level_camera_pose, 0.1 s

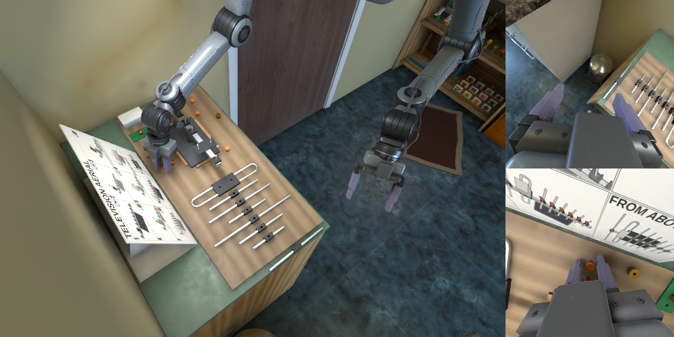R -271 934 596, -8 98 -19, -92 0 38, 28. L 339 759 393, -22 76 -61, -94 0 34, 94. Base. Camera 967, 3 84 54, 100 -4 0
R432734399492598481408500538028 L585690348478576439406500534094 B500500500

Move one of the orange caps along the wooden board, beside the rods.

hold
